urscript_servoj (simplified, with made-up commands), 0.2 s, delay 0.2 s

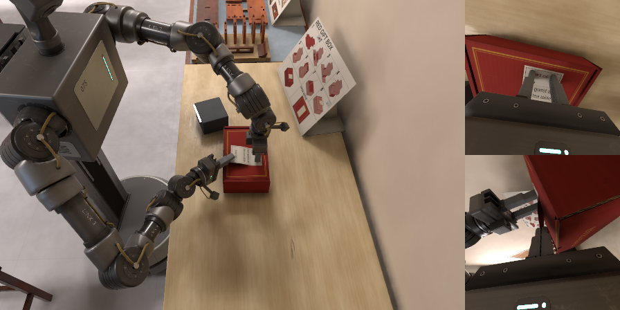R joints 43 36 -91 113 28 -23 -41, 523 -22 100, 69 71 -14, -17 -2 -98, 0. L joints 96 -12 -122 49 -67 26 -20, 617 6 94, 0 0 -100, 10 -100 0, 30. Torso joints 715. Base. Camera 599 -663 1028, -6 57 -82, 99 10 0
right: servoj([0.7444, 0.6223, -1.5930, 1.9645, 0.4938, -0.3993, -0.7123])
right: rq_move(255)
left: servoj([1.6695, -0.2115, -2.1377, 0.8498, -1.1713, 0.4541, -0.3488])
left: rq_move(186)
set_torso([0.715])
set_base([0.000, 0.000, 0.0000])

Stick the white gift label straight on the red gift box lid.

right: servoj([0.7437, 0.6250, -1.5932, 1.9682, 0.4940, -0.3992, -0.7132])
right: rq_move(236)
left: servoj([1.6620, -0.2168, -2.1455, 0.8357, -1.1681, 0.4599, -0.3536])
set_base([0.000, 0.000, -0.0004])
